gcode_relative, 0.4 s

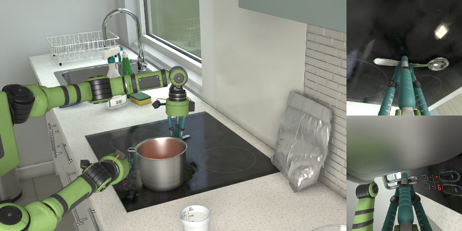R 360 335 63, -13 95 -28, 53 -17 -83, 12. L 400 625 17, -3 -12 -99, 28 -95 10, 17. Camera 1026 -760 710, -39 84 -37, 92 39 -6

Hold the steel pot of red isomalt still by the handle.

T1 G91 G1 X0.0 Y0.0 Z0.0 A0.0 B0.0 C0.0 S0.2
T2 G91 G1 X5.0 Y-18.1 Z66.5 A0.0 B0.0 C0.0 S0.0
